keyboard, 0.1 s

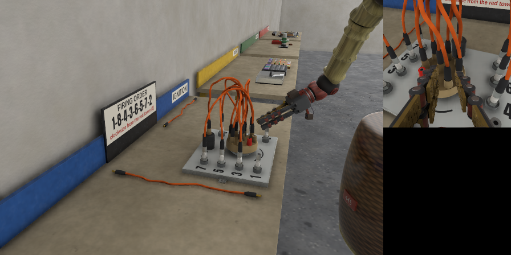R 281 431 1152, -86 51 -10, -11 1 99, 27. Base. Camera 572, 0 37 93, 100 -1 0

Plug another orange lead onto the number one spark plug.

> d4 r17 s5 i1 l5
